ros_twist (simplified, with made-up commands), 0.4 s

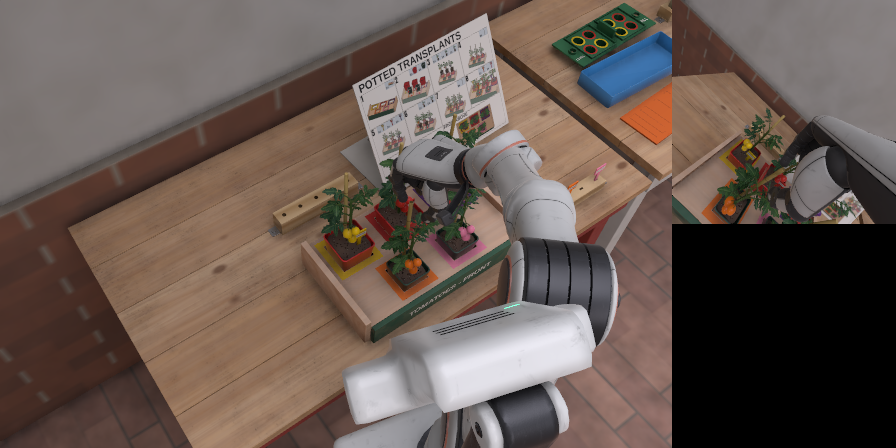R 520 -119 1074, 9 -3 -100, 93 37 7, 22, tips 22 36 177, 22 98 178, 9 60 101, -14 57 89, -31 56 82. Base. Camera -153 314 2119, 54 -22 -82, -37 -93 0

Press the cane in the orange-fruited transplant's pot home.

twist: {linear: {x: -0.001, y: 0.001, z: 0.019}, angular: {x: 0.00, y: 0.00, z: 0.00}}
gripper: {position: 0.023}
thumb: {thumb_x: 0.000, thumb_y: 0.000, thumb_z: 0.000}
index: {index_x: 0.000, index_y: 0.000, index_z: 0.000}
middle: {middle_x: -0.002, middle_y: 0.002, middle_z: 0.003}
ring: {ring_x: 0.000, ring_y: 0.000, ring_z: 0.007}
little: {little_x: -0.001, little_y: -0.001, little_z: 0.002}
cmd_vel: {linear: {x: 0.000, y: 0.000}, angular: {z: 0.000}}
